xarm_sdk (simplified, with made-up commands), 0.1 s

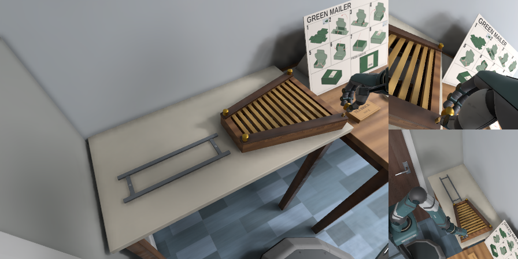R 416 -233 101, 0 0 -100, 82 -58 0, 9, tips 15 34 124, 24 58 125, 6 58 125. Base. Camera 222 357 594, 58 -25 -78, -49 -87 -9
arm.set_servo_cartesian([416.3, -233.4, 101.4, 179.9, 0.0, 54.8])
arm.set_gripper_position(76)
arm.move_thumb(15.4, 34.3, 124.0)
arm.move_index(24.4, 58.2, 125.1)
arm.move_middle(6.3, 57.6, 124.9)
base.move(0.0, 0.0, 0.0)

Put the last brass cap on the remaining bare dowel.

arm.set_servo_cartesian([416.3, -233.4, 95.4, 179.9, 0.1, 54.7])
arm.set_gripper_position(0)
arm.move_thumb(16.4, 45.7, 120.9)
arm.move_index(22.4, 51.3, 122.8)
arm.move_middle(6.1, 52.7, 122.8)
base.move(0.1, 0.0, 0.0)
